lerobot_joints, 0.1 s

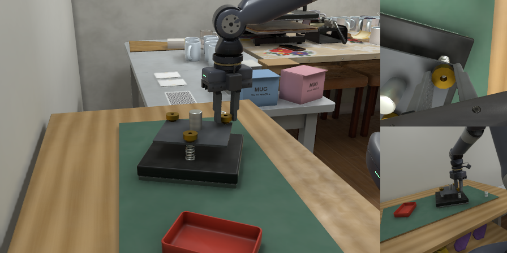R joints -12 38 76 -1 66 70, 546 99 112, 1 -1 -100, -85 -53 0, 32. Torso joints 535. Base. Camera 465 999 444, 17 -91 -37, -98 -18 0
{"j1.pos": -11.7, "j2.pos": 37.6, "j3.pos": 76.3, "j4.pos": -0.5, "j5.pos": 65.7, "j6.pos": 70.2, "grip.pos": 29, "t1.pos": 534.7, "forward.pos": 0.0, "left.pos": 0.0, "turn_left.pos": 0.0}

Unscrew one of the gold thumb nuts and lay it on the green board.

{"j1.pos": -11.7, "j2.pos": 38.1, "j3.pos": 75.6, "j4.pos": -0.6, "j5.pos": 66.7, "j6.pos": 42.9, "grip.pos": 0, "t1.pos": 534.7, "forward.pos": 0.0, "left.pos": 0.1, "turn_left.pos": 0.0}
